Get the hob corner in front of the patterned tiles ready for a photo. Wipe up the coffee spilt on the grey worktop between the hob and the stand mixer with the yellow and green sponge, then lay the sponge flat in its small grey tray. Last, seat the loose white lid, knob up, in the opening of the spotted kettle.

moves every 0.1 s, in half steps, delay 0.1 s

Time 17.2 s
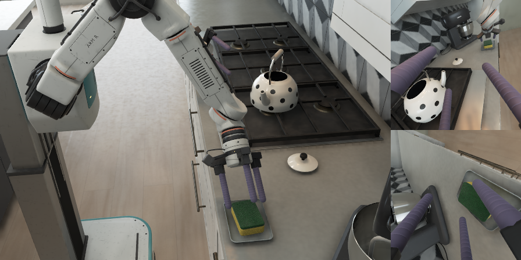C534 R528687436517565426408538513092e463563483 L519652570554514417416514448105e420622693

hold
Le502512501
R496490498500496500510 L502502490502498501492
R489464495500484500500 L525518461508488502500
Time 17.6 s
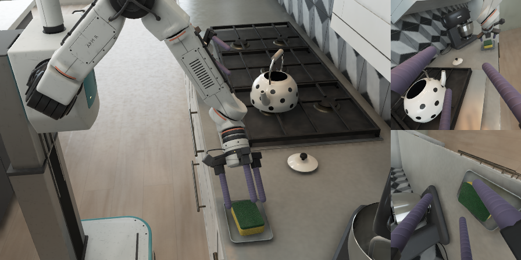C534 R528687436517565426408538512092e463563483 L520652570554514417416515448105e419625693

R479438493500472500521 L547534432513480501483e590528463
R474430490500468500500 L553542419516476503500e609530447
R476436489500470500503 L555538420516474503492e612522435
R484454492500478500500 L554540422516474503500e608520425
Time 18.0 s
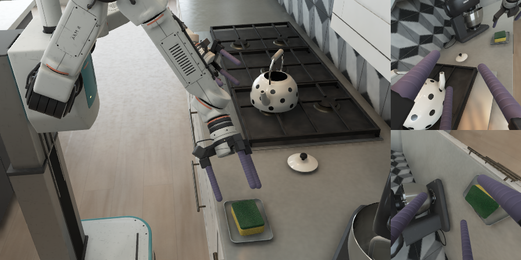C534 R525674434532565431408538493116e450553480 L530660556564523427424518438083e435629686

R488472497500486500500e466482497 L553540423516476503491e602520418
R496486500 L552540427516476503500e595518410
R498494499 L551540429514476502492e589516400
R498500499500500500500e506504501 L550540431514476502500e580518396
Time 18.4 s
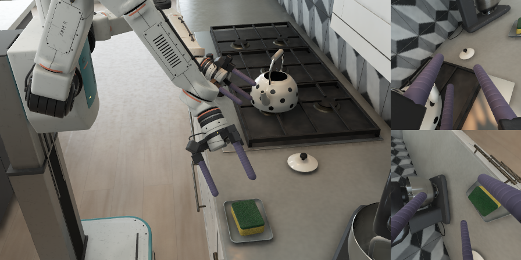C534 R523669434538565434409538485116e440547479 L542668539575532442435524428066e457633669

L548536430516476503491e574508389
L546536431516476503500e564512386
L546532431514476502500e555508382
L544536434514478502492e545514380
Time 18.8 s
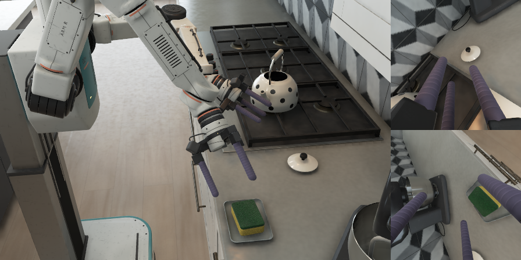C534 R523669434538565434409538485116e440547479 L553677524583539460447531421054e472636646

L546534435516478503500e535514377
L546536435516478503491e526514373
L540534437514478502500e515522373
L539532441514480502500e506522375
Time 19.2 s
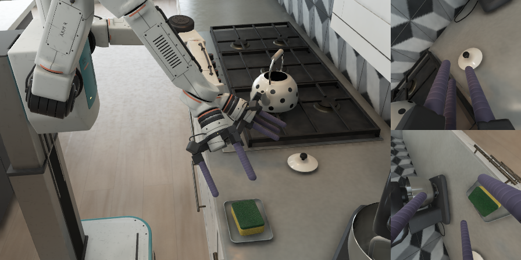C534 R523669434538565435409538485116e440548479 L562684511587544476458537417037e480638619

L531524453510484502500
L519516469508488502500
L509506486
L504500497
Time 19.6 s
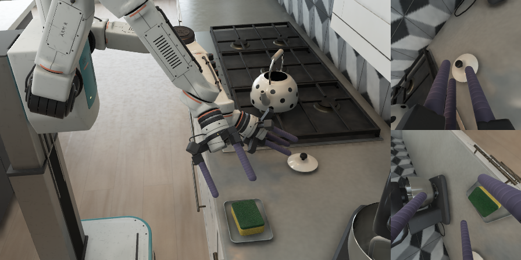C534 R523669433538565435409538485116e440547479 L570690500588547491468544416037e480641597

hold
hold
hold
hold
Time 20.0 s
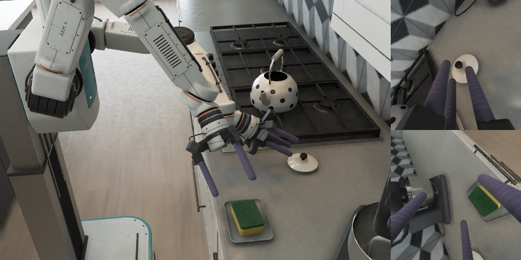C534 R523669434538565435409538485116e440547479 L570690500588547491468544416037e480641596

L496496503
R496496503
L496496503
hold
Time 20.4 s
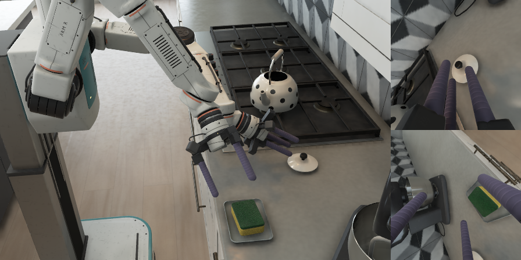C534 R523669433538565435409538485116e440547479 L570690500588547491468544416037e480641596

hold
L504502502500498500497
L510508502500498500495
L517516501
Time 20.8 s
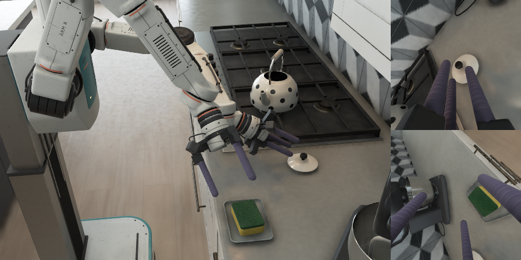C534 R523669434538565435409538485116e440547479 L571691500588547492469544416035e480641595

L524522500
L525522498
L522516499
L518512500
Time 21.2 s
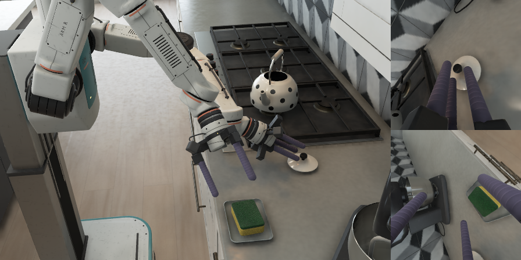C534 R523669434538565435409538485116e440547479 L577695499588547492469544416032e479645592

L515510500
L513504501
L508502502
L502504501
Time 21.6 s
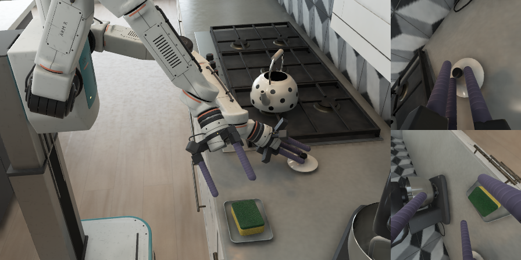C534 R523669434538565435409538485116e440547479 L580698499588547492469544416032e478647589

L497506501
hold
hold
hold
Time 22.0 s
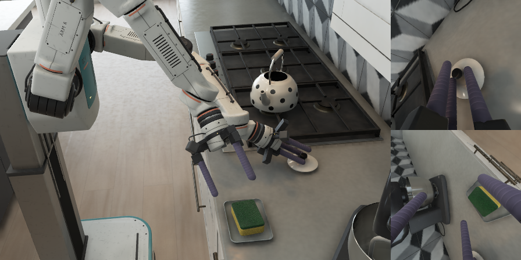C534 R523669434538565435409538485116e440547479 L581698499588547492469544416032e478648588

L496504503500500500490
L496504503500500500490
L496504503499500502490
L497500501499500502490
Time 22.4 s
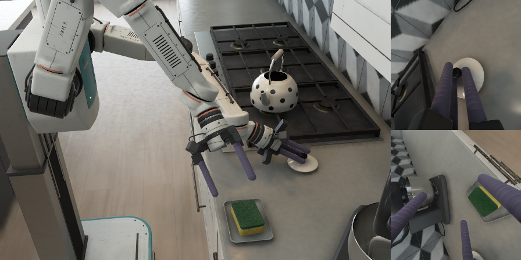C534 R523669434538565435409538485116e440547479 L581699499588547492469544416023e478648589

L497500501500500500490
L497500501500500500490
L497498501500500500490
L497498501500500500490
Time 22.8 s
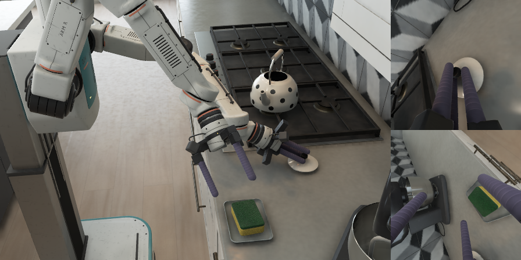C534 R523669434538565435409538485116e440547479 L580699499588547492469544416021e478648588

hold
hold
L497486505
L495470511
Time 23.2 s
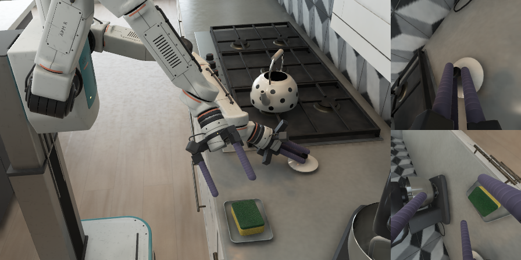C534 R523669434538565435409538485116e440547479 L580699499588546492469544416020e478648588

L491446520
L484430530500502500500
L470430546500504500500
L460438561500506500500e508468587
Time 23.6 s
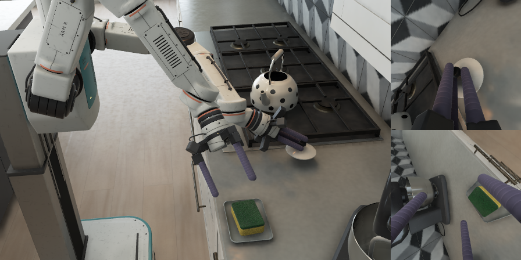C534 R523669433538565435409538485116e440547479 L579689502588547491468544416020e480642595

L454442571500508500500
L451440576500510500500
L448442579500510500500
L445440580500510500500
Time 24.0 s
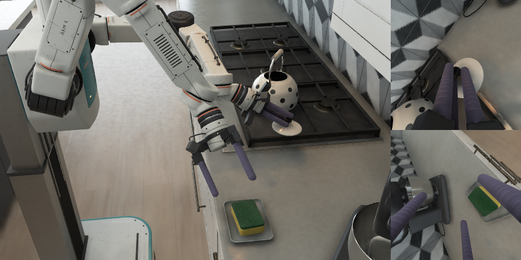C534 R523669434538565435409538485116e441547479 L568675519587547485462544419020e481633617

L446440578500510500500
L446440578500510500500
L446442578500510500500e458482600
Re502508501 L447442581502510501500
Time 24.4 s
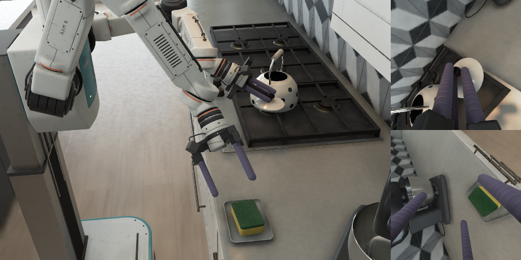C534 R523669434538565435409538485116e441547479 L556663536586547478456544422020e475625641

L449444580500510500500
L449448580500510500500
L457454582500510500500
L469470585500512500500
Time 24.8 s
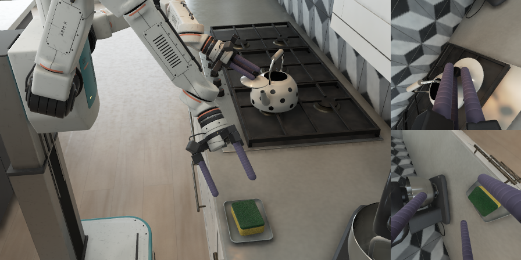C534 R523669434538565435409538485116e440547479 L546652551584547472451544425020e462622662

L482484586500512500500
L492500589500512500500
L503516592500512500500
L513528594500512500500
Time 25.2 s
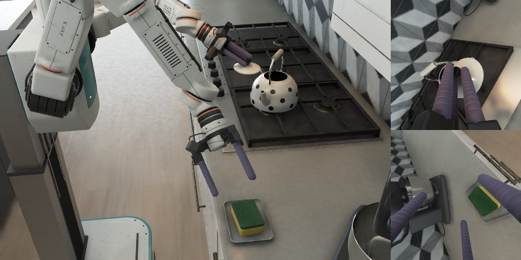C534 R523669434538565435409538485116e440547479 L542650572581547464444545430020e445623679

L518534594500510500500
L518534588500510500500
L514526569500508500500
L509518546500506500500
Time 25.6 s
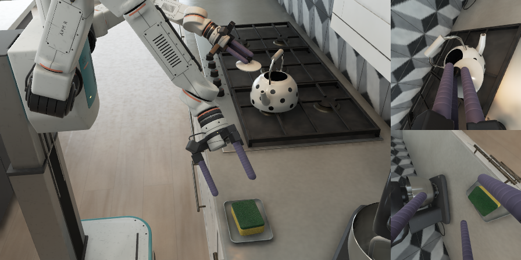C534 R523668434538565434409538485116e440547479 L547657592578547458438544435020e430627689

L503508521
hold
hold
hold
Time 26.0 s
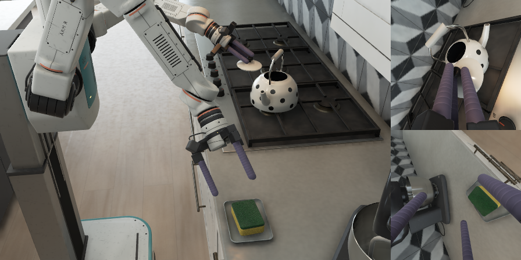C534 R523668434538565434409538485116e440547479 L548659597577547456437544436020e426628691

hold
hold
L497498496
hold
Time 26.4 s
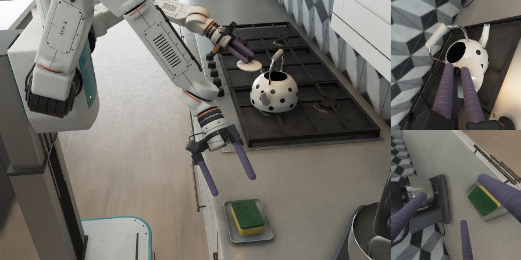C534 R523668434538565434409538485116e440547479 L547659596577547456437544436020e426628691

L497498496
hold
hold
L505498494e514506493
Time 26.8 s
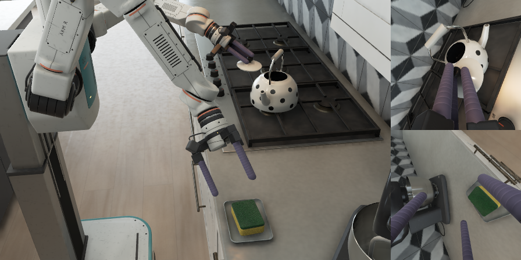C534 R523669434538565434409538485116e440547479 L547659596577547456437544436020e426628691

L517498488e526506488
R498500499 L532502479e540506481
L542502471
L548504467500500500500
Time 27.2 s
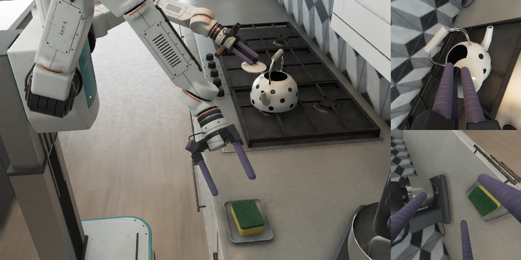C534 R523668434538565434409538485116e440547479 L551660594577547456437544436020e431629689

L551504466
L546502468
L539500474
L532500479
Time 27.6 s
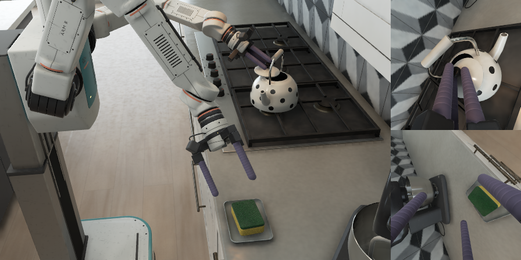C534 R523669434538565434409538485116e440547479 L564661586576547456436544437020e442629682

L526502481
L517508488
L507510494
L502508496
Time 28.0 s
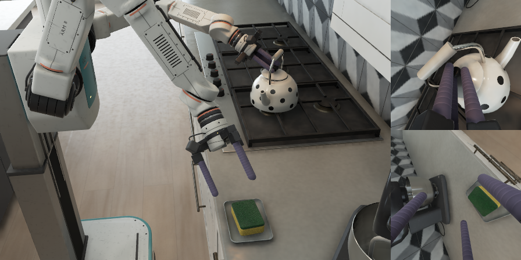C534 R523669434538565434409538485116e440547479 L569663583576547456437544436020e448629677

L499506497500502500510
hold
L498502499499500502506
L498498499
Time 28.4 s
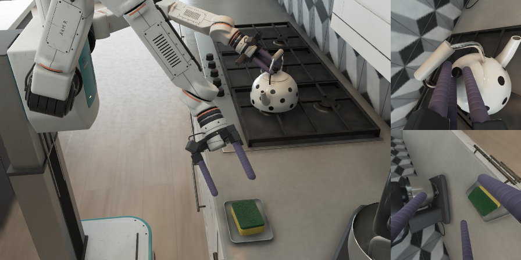C534 R523669434538565434409538485116e440547479 L570664583576547455436544437029e448630677

L498496499
L498494499502500501504
hold
hold
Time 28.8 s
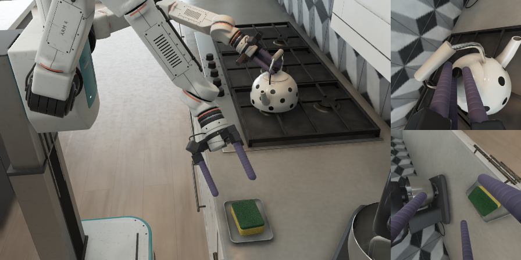C534 R523669434538565434409538485116e440547479 L570664583576547456436544437028e448629677

hold
hold
hold
hold
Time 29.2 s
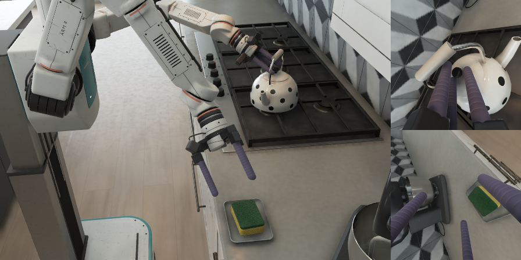C534 R523669434538565434409538485116e440547479 L570664583576548456436544437030e448629677

L497498501
hold
hold
hold
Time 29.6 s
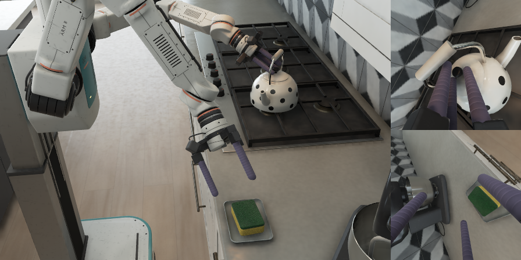C534 R523669434538565434409538485116e440547479 L570664583576548456436544437030e448629677

L492494503
L483490508
L472484513
L460478519
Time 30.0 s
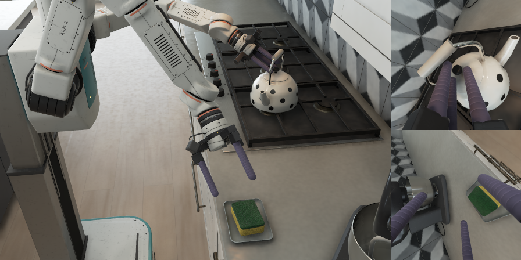C534 R523669434538565434409538485116e440547479 L568662584576548456436544437030e447629678

L450470527
L441466532500500500514e448500535
L432462537e438496537
L426462540500500500540
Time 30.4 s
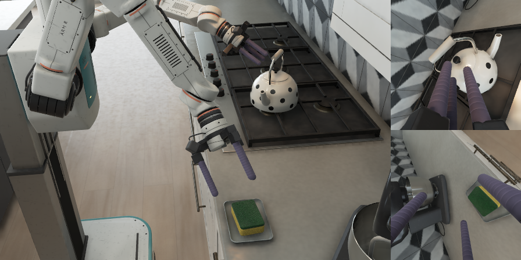C534 R523669434538565434409538485116e440547479 L556656591576547456436544437030e437627685

L422458543500500500540
L424460540500502500540
L442468530500502500540
L463480518500500500530
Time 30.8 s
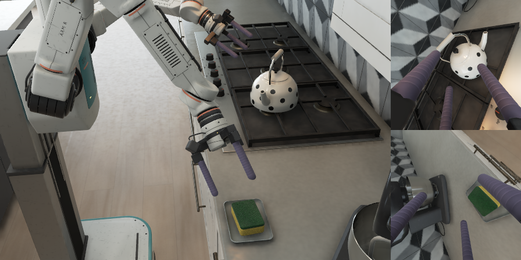C534 R523668434538565434409538485116e440548479 L540648600577547456437544437097e420625693

L483490508
hold
hold
L497498496
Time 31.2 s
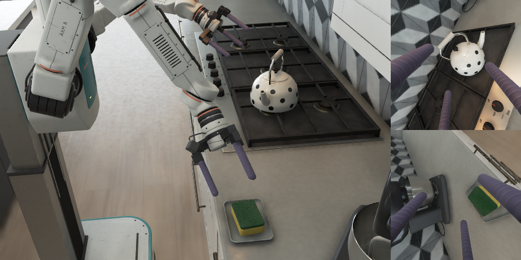C534 R523669434538565434409538485116e440548479 L537646602577547456437544436116e415625695

hold
hold
hold
L498498499
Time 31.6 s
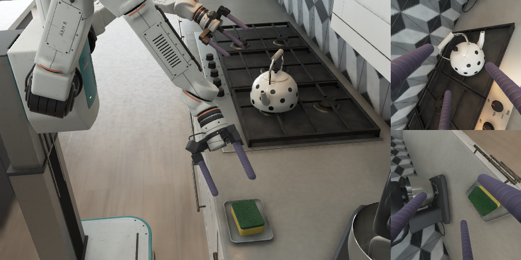C534 R523669434538565434409538485116e440548479 L537646602577547456437544437116e415625695

hold
hold
hold
hold
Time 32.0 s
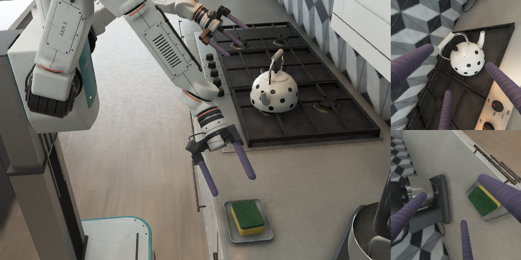C534 R523669434538565434409538485116e440548479 L537646602577547456437544437116e415625695

hold
hold
hold
hold
